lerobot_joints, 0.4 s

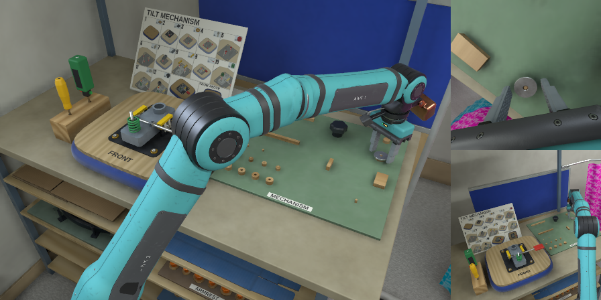R joints 74 32 69 0 79 0, 312 -870 31, 0 0 -100, 96 27 0, 52. Base. Camera -415 -235 739, 76 -18 -63, -25 -97 -1
{"j1.pos": 73.9, "j2.pos": 32.1, "j3.pos": 68.8, "j4.pos": 0.2, "j5.pos": 78.7, "j6.pos": 0.1, "grip.pos": 48, "forward.pos": 0.0, "left.pos": 0.0, "turn_left.pos": 0.0}

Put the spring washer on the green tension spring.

{"j1.pos": 73.9, "j2.pos": 32.0, "j3.pos": 68.5, "j4.pos": 0.2, "j5.pos": 79.1, "j6.pos": 0.1, "grip.pos": 32, "forward.pos": 0.1, "left.pos": 0.0, "turn_left.pos": 0.0}
